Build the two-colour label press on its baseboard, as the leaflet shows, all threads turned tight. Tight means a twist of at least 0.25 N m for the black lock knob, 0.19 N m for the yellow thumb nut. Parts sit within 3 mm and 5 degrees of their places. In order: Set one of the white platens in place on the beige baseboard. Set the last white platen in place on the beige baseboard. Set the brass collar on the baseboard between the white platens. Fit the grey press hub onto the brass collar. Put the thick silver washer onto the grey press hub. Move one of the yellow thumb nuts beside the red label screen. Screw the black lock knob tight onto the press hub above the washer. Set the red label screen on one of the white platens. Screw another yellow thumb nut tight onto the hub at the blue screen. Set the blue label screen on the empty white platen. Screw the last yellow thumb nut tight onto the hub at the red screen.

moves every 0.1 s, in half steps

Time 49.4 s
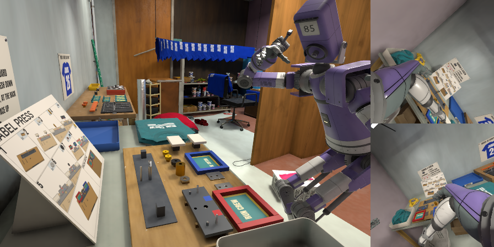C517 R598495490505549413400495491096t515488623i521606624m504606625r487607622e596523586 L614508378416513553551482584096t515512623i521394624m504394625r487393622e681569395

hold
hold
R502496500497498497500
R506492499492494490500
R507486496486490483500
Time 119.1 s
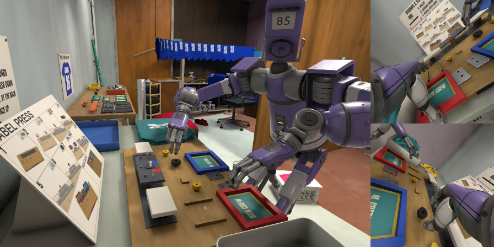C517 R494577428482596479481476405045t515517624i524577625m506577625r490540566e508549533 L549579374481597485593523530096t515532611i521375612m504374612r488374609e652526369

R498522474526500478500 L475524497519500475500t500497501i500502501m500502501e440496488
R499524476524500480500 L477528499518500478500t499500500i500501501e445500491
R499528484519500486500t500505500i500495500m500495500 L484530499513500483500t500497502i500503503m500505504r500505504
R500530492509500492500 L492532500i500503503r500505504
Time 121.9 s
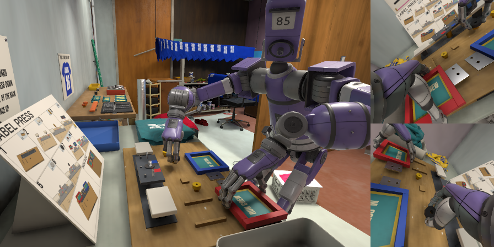C517 R493582422500600500479499402027t516525624i524567625m506567625r490543556e507545518 L542586373499600499595501532096t517519619i521388621m504389624r487389619e639527367

R449448433500492500500 L423464476488502519500
R443450426502494500500 L414470472486502519500t496483504
R443448426500494500500 L414470472486502521500
R446450432500494502500 L416470473486502521500e447502503
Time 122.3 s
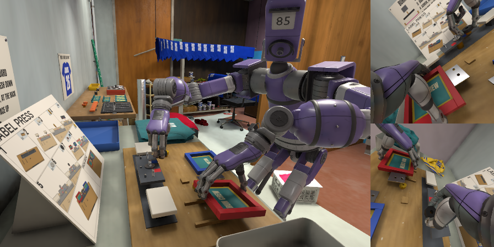C517 R482570407501600500485500401027t516525624i524567625m506567625r490543556e509536499 L524578367485598490594518530096t516519619i521388621m504390624r488390619e629528367

R455464442500494502500 L416470473486502521500
R474494463 L418470473486502519500
R486514483 L427474477488502519500
L447482483491502514500t496484503i500514504m501513502
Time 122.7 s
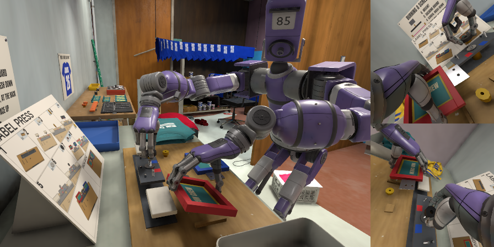C517 R476567398501600501488501401027t516525624i524567625m506567625r490543556e515528484 L508572362473595482591531526096t516520619i521388621m504390624r488390619e618529368

R498502498498500502500 L467488489494500510500
L485494495
L495496497498500502500
L500498500
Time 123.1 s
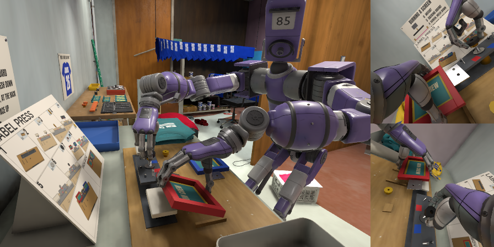C517 R475567398500600500488500401027t516525624i524567625m506567625r490543556e515528484 L502570360467592479589537525096t516519619i521388621m504390624r488389619e615530369

hold
Rt500520494m500491497
hold
R500504502
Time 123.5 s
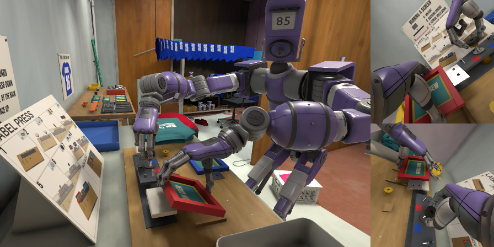C517 R475567398500600500488500401027t515525624i524567625m506567625r490543556e515528484 L502570359467592479589538525096t516519619i521388621m504390624r488389619e615530369

R500508502500500498500
R500510500 Lt496486503m501514502r500505502
R502510500
R502510500
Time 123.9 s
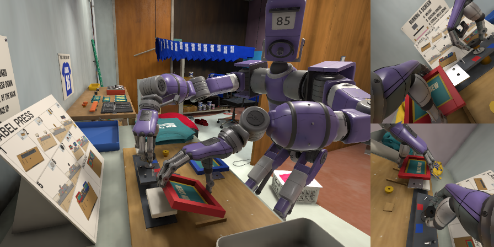C517 R475569398500600500488500401027t514525624i524567625m506567625r490543556e515529484 L502570359467592479589538525096t516519619i521389621m504390624r488390620e615530369

R500510500
R500506500
hold
Rt502520494
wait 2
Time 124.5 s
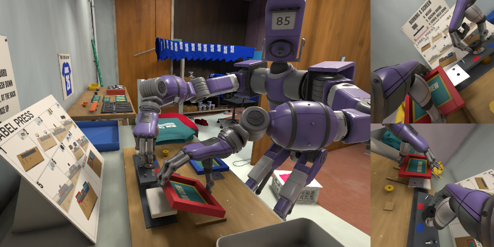C517 R475571398500600500488500401027t515525624i524567625m506567625r490543556e515530484 L502570359467592479589538525096t516520619i521389621m504390624r488390620e615530369

R500504500
R500510500500502500500 Lt497486503m500514502r500506502
R500510500500514500500
R500504500500528500500
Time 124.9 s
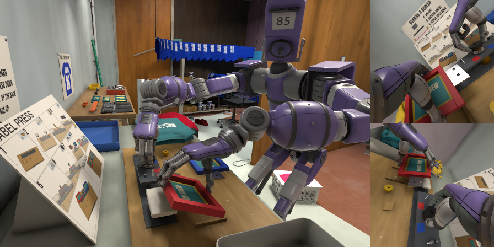C517 R475572398500600500484500401027t514525624i524567625m506567625r490543556e514531485 L502570360467592479589538525096t516520619i521389621m504390624r488390620e615530369

R500504500500538500500
R500504500500540500500t504520494e490502519
R500504500500540500500
R500504500502540500500
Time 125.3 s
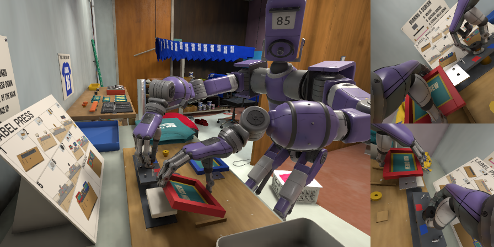C517 R475572398500600499457499410027t515525624i524567625m506567625r490543556e512532489 L502570360467592479589538525096t516520619i521389621m504390624r487390620e615530369

R500504500502540498500
R500504500500542500500
R500504500500542500500
R500504500500540500500
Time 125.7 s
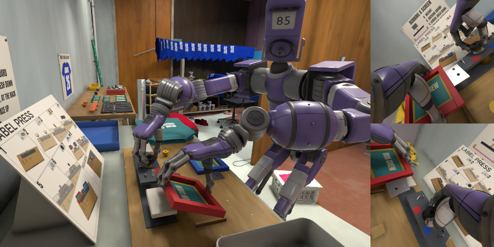C517 R475572398500600499433500426027t515525624i524567625m506566625r490543556e513532488 L502570360467592479589538525096t516520619i521389621m504390624r487390620e615530369

R502504500502540500500
R500504500502540500500
R500504500500540500500
R500504500500540500500
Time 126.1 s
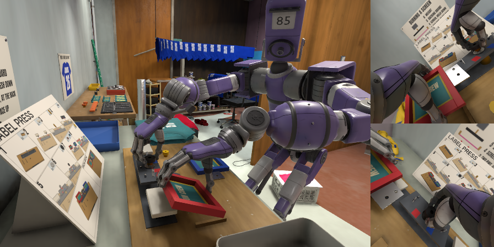C517 R475572398500600499415500448027t515525624i524567625m506566625r490543556e515532484 L502570360467592479589538525096t516520619i521389621m504390624r487390620e615530369

R500504500502540500500
R500504500502542500500
R500502500500542500500
R500504500500540500500t503518496i499492498m500493497e523480466
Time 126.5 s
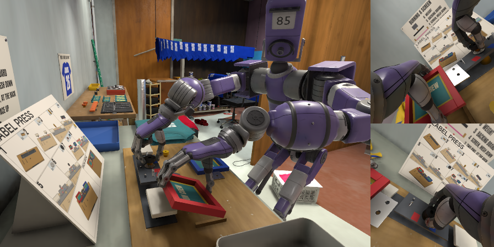C517 R475572398500600499403500475027t515525624i524567625m506566625r490543556e519530478 L502570360467592479589538525096t516520619i521389621m504390624r487390620e615530369

R500502500502526500500t501507499i500497499m500497499
R500502500502512500500t500499500i500501500m500501500
R500502500
Rt500499500i500502500m500502500 Lt498486503i500514504m500515502r500507502
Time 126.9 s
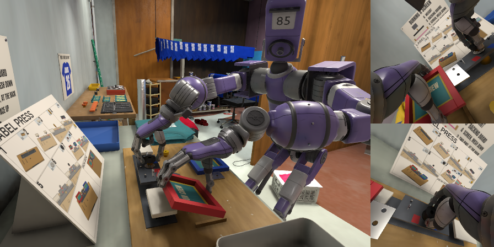C517 R475572398500600500401500487030t514523624i524568625m506568625r490543556e522528474 L502570360467592479589538525096t516520619i521389621m504390624r487390620e615530369

Rt501498500i500502500m500502500
Rt501496500i500505500m500505500
Rt501489500i500510500m500511500r500498505
Rt500487500i500514500m500514500r500499505
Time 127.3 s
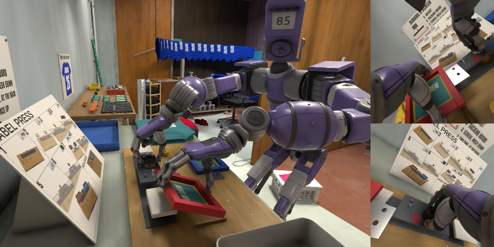C517 R475572398500600500401500487040t515518624i524573625m506573625r490542557e522528474 L502570359467592479589538525096t517520619i521389621m504391624r487391620e615530369

Rt500491500r500499505 Lt495486503
Rr500499505
Rr500499505
hold
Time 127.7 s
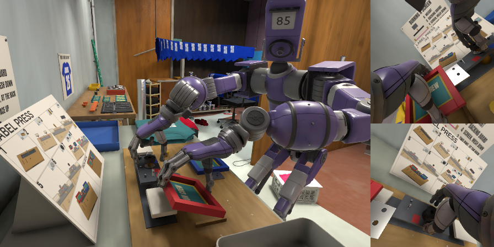C517 R475572398500600500401500487059t515510624i524584625m506584625r490541563e522528474 L502570359467592479589538525096t517520619i521389621m504391625r487391620e615530369

R504500501 L504500499
R510500500r500500501e495494505 L508500500 B503498500
R516500499 L514498499 B506496500
R518500498 L518500498 B509494500
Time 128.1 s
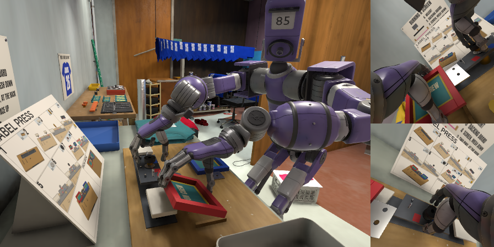C517 R476572398500600500401500487060t515509624i524584625m506584625r490540566e520527475 L503570360467592479589538525096t517520619i521389621m504391625r487391620e615530369

R522500499 L524500499t494485503m501514502r501506502 B510492500
R527500500 L529500500 B511491500
R529500500 L528498498 B511492500
R526500498 L526500498 B511492500
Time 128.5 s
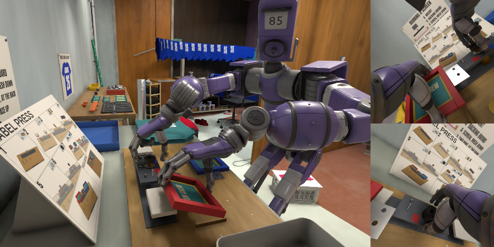C517 R475572398500600500401500487060t515509624i524584625m506584625r490540566e513528477 L502570360467592479589538525096t516520619i521389621m504390625r488390620e615530368

R524500497 L524502499 B510493500
R520500500 L520500500 B508494500
R513500501 L514498499 B506496500
R508500500 Le506492499
